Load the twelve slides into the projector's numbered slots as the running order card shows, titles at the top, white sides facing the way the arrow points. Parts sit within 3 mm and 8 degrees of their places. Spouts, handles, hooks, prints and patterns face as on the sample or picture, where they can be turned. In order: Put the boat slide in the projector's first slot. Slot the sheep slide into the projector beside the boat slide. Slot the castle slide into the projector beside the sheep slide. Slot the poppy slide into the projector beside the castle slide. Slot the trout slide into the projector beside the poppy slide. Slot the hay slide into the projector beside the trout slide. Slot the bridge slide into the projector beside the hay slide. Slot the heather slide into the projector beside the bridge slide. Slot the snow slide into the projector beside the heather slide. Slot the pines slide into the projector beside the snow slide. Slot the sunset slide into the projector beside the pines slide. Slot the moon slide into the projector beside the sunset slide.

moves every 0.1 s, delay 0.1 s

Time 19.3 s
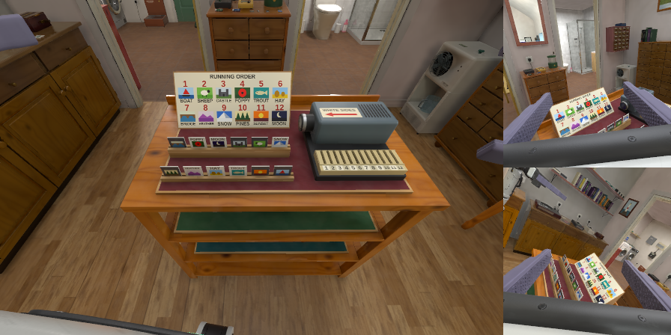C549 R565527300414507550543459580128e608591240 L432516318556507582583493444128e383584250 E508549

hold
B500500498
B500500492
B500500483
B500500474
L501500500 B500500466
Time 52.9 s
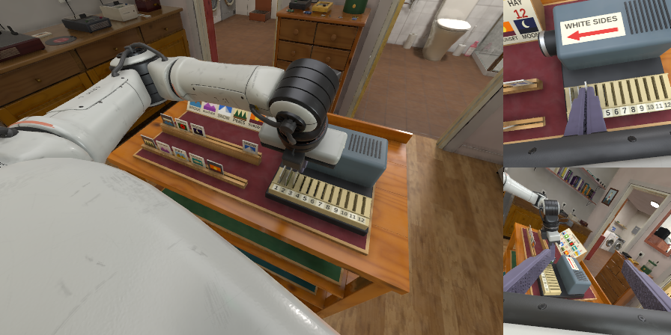C549 R592526257452507587578459547128e598590184 L528590329520589541590500457001e453542341 E539549

hold
hold
L501503500
L501506500
L501509499
L500510500
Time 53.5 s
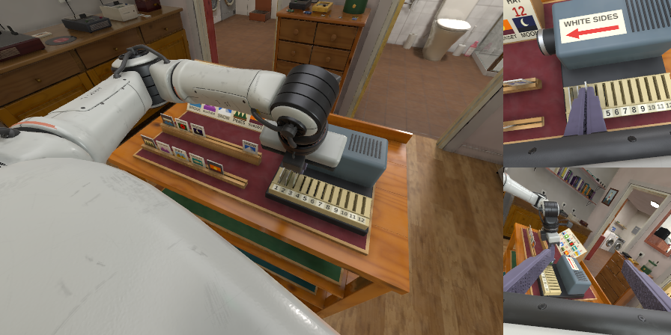C549 R592526257452507587578459547128e598590184 L529591330520589541590500457001e453543341 E539549

L500511500
L500510500
L500509500
L500507500500500500510
L500504500500500500507
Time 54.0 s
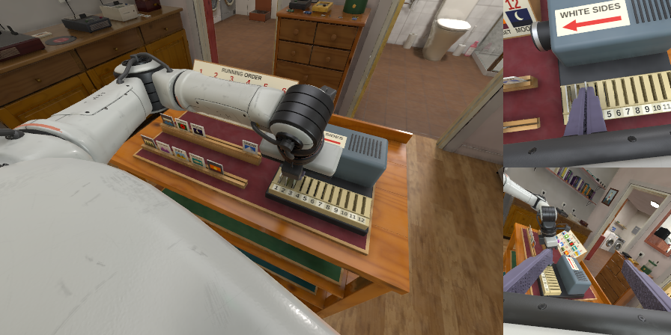C549 R592526257452507587578459547128e598590184 L529597329520589541590500456001e452546341 E539549

hold
hold
hold
hold
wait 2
L500491500
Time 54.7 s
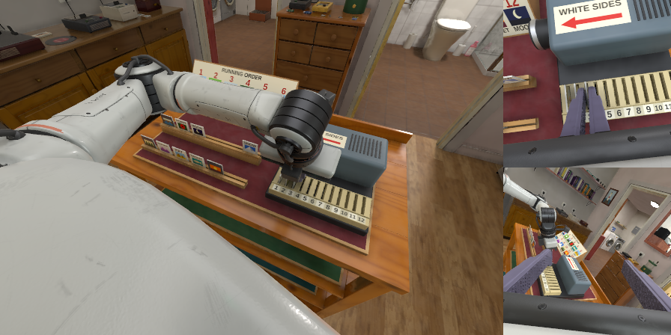C549 R592526257452507587578459547128e598590184 L529597329520589541590500456007e452546341 E539549

L500483500
L499478500500498500500e503485502
L496479502500494500511e503480502
L489485507501488500500e499477502
L481492513501484499500e492476501
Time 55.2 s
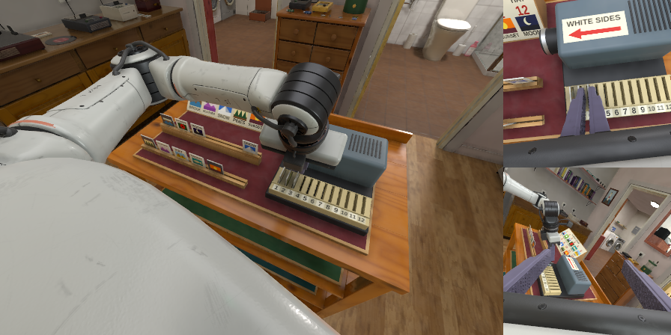C549 R592527257452507587578459547128e598591184 L527588330517589542593500462009e453538342 E539549

L471497519501482500500e480477500
L463499524501481500500e473481498
L459499526501480500500e468489497
L458500527501480500500e467498496
L457501528501480501500e467502495
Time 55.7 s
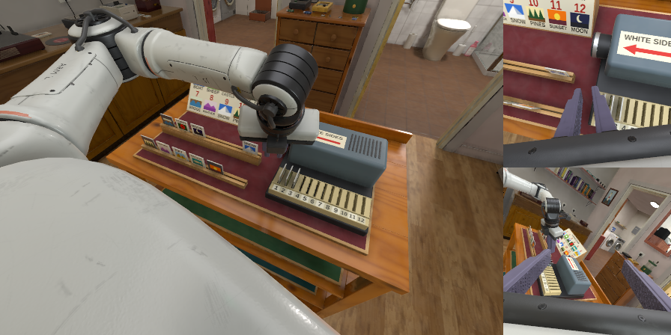C549 R592527257452507587578459547128e598591184 L509587342502588548600500497018e438530341 E539549

L457500528502481501500e469501493
L457500527502481501500
L458500527501480500500
L458499527501480500500
L457500527502481501500
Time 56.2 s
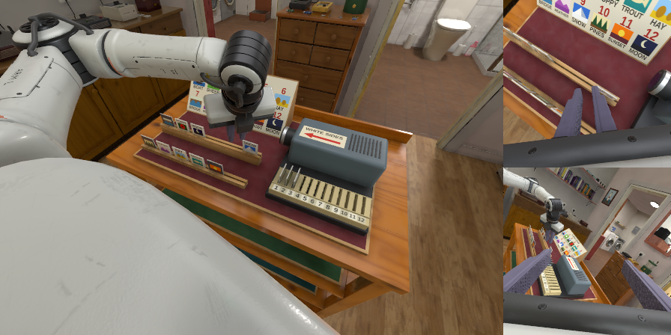C549 R592526257452507587578459547128e598590184 L486587357484587547594499534018e421531336 E539549

L458500527502481502500
L458500528501481502500
L457501527501481501500
L458502527502480501500
L460503526502480501500
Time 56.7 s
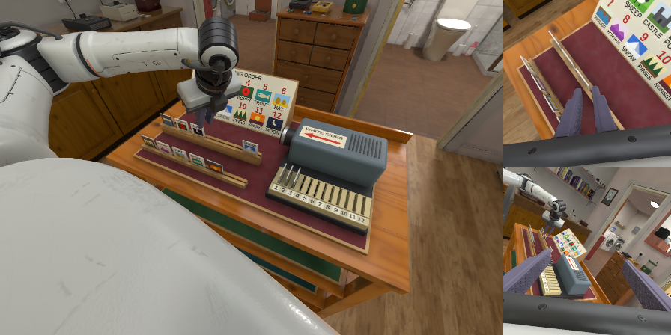C549 R592526257452507587578459547128e598590184 L462587372466586539576500566018e411533331 E539549

L464505523501481501500e494498495
L470506519501482501500
L478505514501483502500
L487504508501487502500
L494502504501491501500
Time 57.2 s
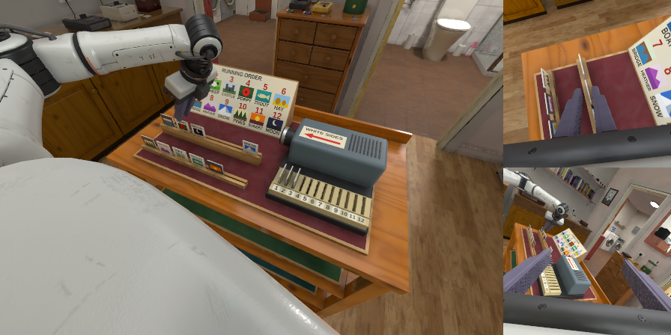C549 R592527257452507587578459547128e598591184 L446590382453584526549501587018e411533331 E539549

hold
hold
L500500500
hold
L500501500
L500506500
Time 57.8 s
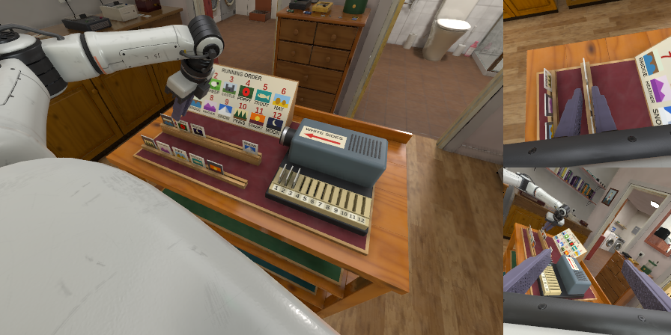C549 R592527257452507587578459547128e598591184 L445590383451584524544500590018e412534331 E539549

L500511501
L500514501
L501513501500500500482
L501510500
L500506500
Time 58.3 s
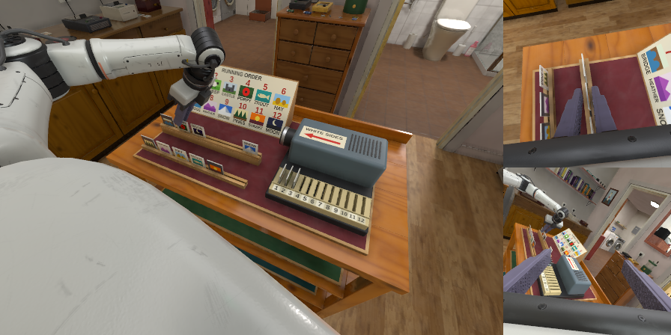C549 R592527257452507587578459547128e598591184 L445596383451584524544500590018e412535332 E539549

L500502500
hold
hold
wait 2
L500493500
L500483500
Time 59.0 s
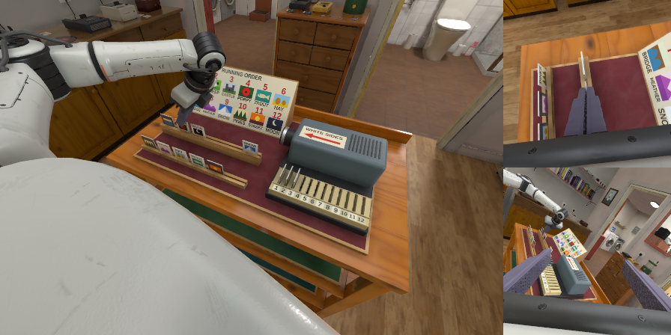C549 R592527257452507587578459547128e598591184 L445596383451584524544500590001e412535332 E539549

L500472500500504499500
L501466499500508500500
L504469497501512500500
L510478495501516500500
L520488488500517500500
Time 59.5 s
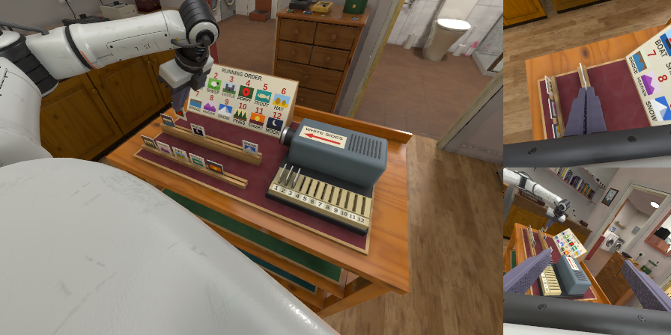C549 R592527257452507587578459547128e598591184 L447581382456584533559499581001e408532329 E539549

L530495481499517500500
L539499476500518501500
L544501472500518501500e516495509
L546501471499517500500
L547500471499517499500
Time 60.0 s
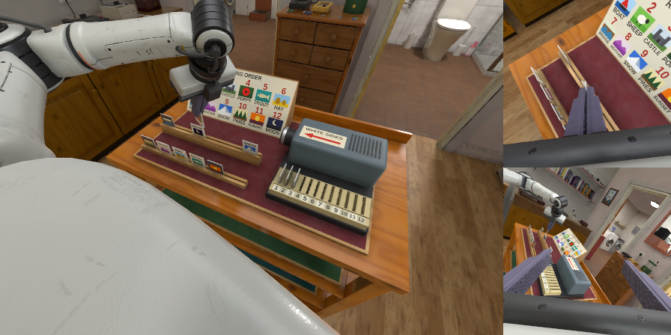C549 R592527257452507587578459547128e598590184 L468580369469583546583500556001e414530333 E539549

L547501470499517499500
L547501470500518500500e529486511
L547500470500518500500e532476509
L546499471499517500500e534474507
L545500471499517500500e536480506
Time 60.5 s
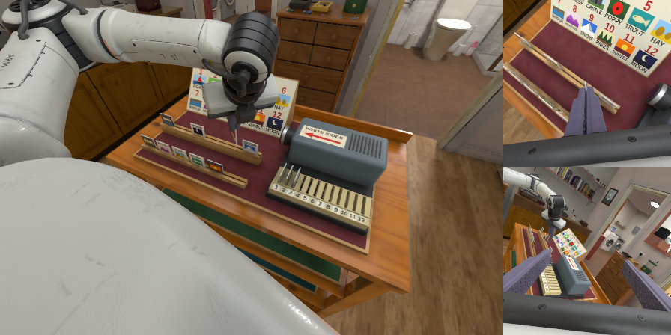C549 R592526257452507587578459547128e598590184 L494580353485583553597500526001e432522338 E539549

L546501470499518499500e538488504
L547501470499518499500e537494504
L546500471500518499500e539494501
L545500471500518500500
L543500473499518500500
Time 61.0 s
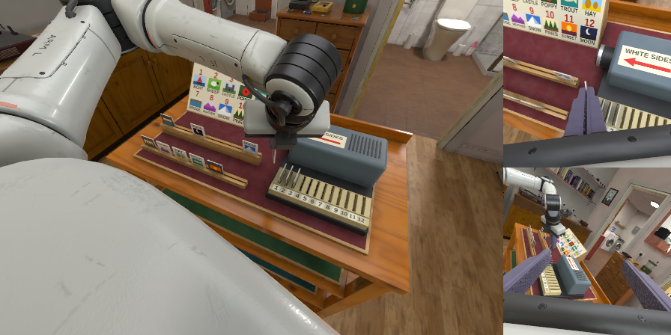C549 R592527257452507587578459547128e598590184 L519580336504583555600500492001e453517340 E539549

L536502477499517499500
L528505482500517499500
L518512488500517499500
L510520494500515500500
L504521498500511500500
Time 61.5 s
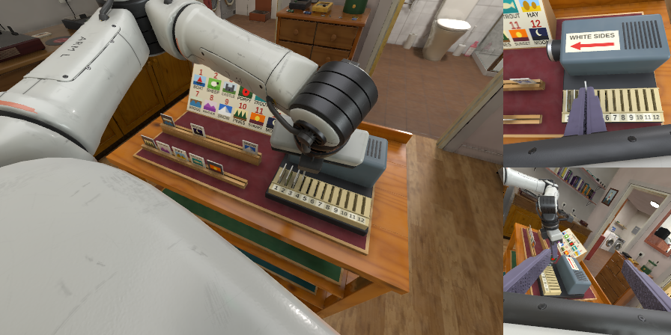C549 R592527257452507587578459547128e598591184 L532585328520584551593500462001e460520340 E539549

L502516499500507499500
L500509500
hold
hold
hold
L499502500
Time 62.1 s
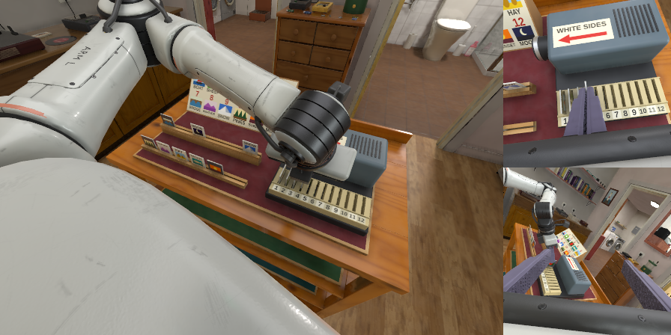C549 R592527257452507587578459547128e598591184 L533590327524583549590500456001e458523340 E539549

L499506501
L499509501e500500500
L500509500e502501500
L500509499
L500510500
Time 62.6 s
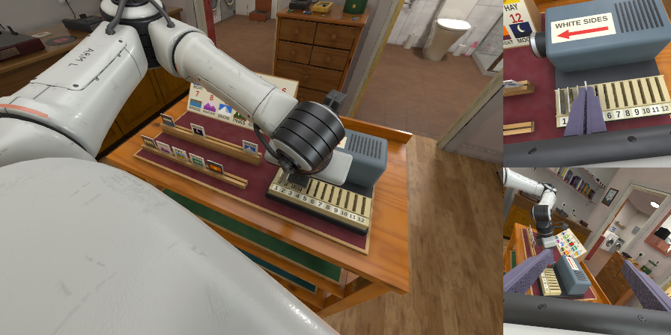C549 R592527257452507587578459547128e598591184 L532594328524583550590500457001e459524341 E539549

L500509500
L500507500500500500510
L500504500500500500507
hold
hold
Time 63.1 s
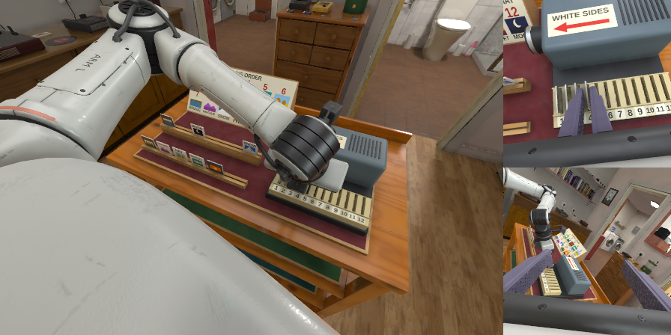C549 R592527257452507587578459547128e598591184 L533597328524584549590500457007e459526341 E539549

hold
hold
hold
hold
L500491500
L500483500
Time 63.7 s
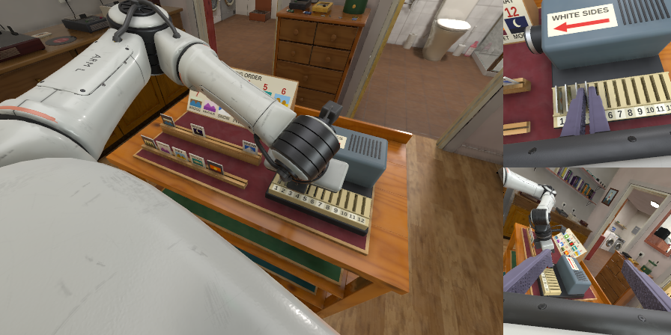C549 R592527257452507587578459547128e598591184 L532597327524584549590500457007e459526341 E539549

L499479501500498500500
L497480501499494501511
L491485503499488501500
L484492505500484500500
L476497508500482500500e497495499
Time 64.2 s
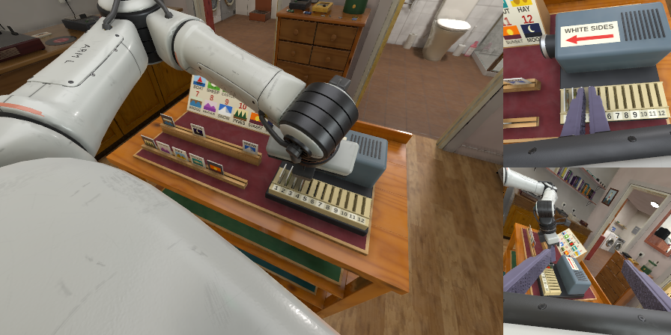C549 R592527257452507587578459547128e598591184 L530587328517584551595500468011e459521340 E539549

L469499510500481500500
L465500511500480500500e486496500
L464500511499480501500e484491499
L464500511499480501500e482487498
L464500511500480500500e480486497
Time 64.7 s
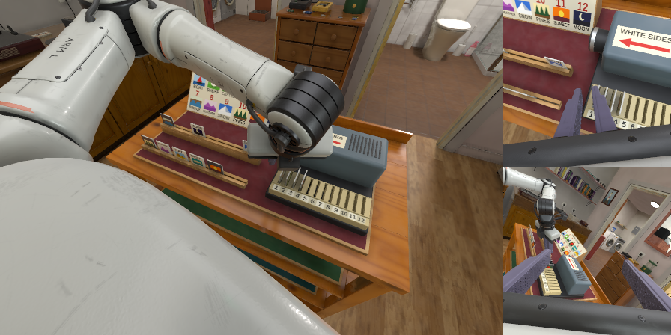C549 R592526257452507587578459547128e598590184 L512586334498585553600500505018e451517340 E539549

L464500511500481500500e479492497
L464500511499481501500e478498498
L464500511499480501500e478495497
L464500511500480500500e478495495
L464500511500481500500e475500495
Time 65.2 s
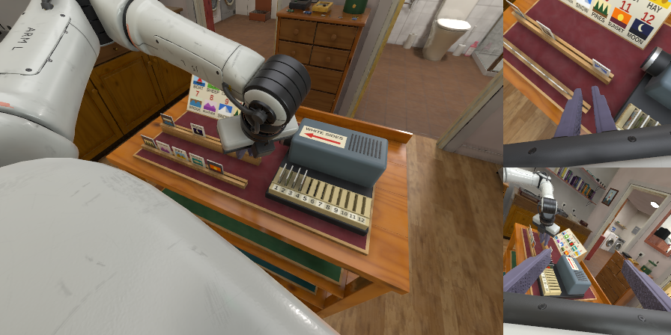C549 R592527257452507587578459547128e598591184 L492587340479585548591500541018e438514338 E539549

L464500511500481500500
L464502511500481500500
L465504511500480501500
L467508510500480500500
L469512509500481500500
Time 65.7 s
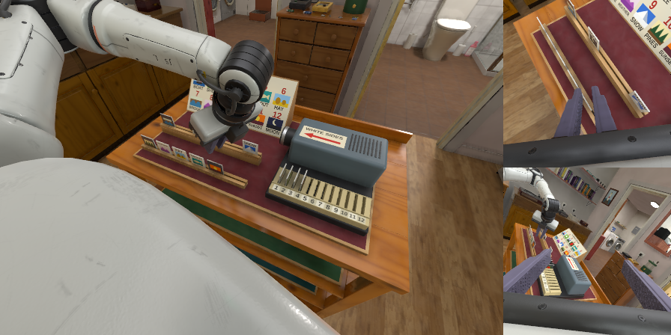C549 R592526257452507587578459547128e598590184 L473588346463585537570500571018e423519335 E539549

L474514508500482500500
L481514506500483500500
L489510503500486500500
L495506501500491500500
L498502500500496500500
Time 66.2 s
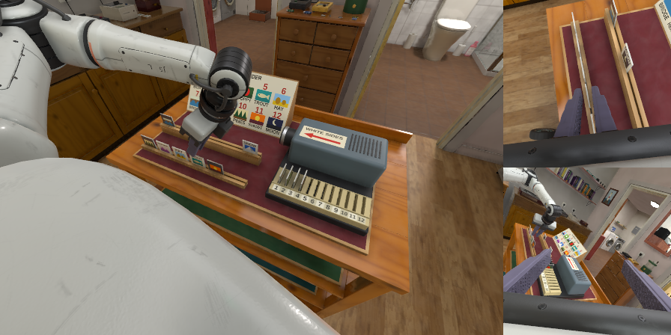C549 R592526257452507587578459547128e598590184 L462594349454586524545500589018e419523334 E539549

hold
L500500500
hold
L500501500
L500506500
L500511501
L501513501e505501502
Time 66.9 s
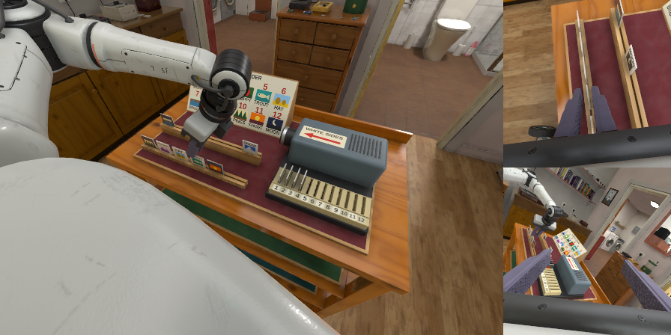C549 R592526257452507587578459547128e598590184 L461597349454586523544500590018e419524334 E539549

L501513500500500500482e505501502
L500510500e503501501
L499506500
L500502500
hold
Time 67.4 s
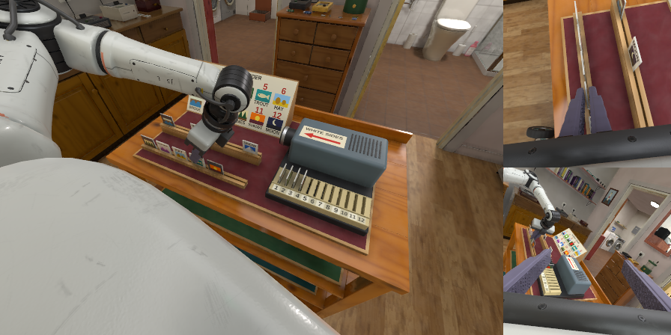C549 R592526257452507587578459547128e598590184 L462602349454586523544500590002e420524335 E539549

hold
hold
hold
L500492500
L500482500500501500500
L500470500500504500500
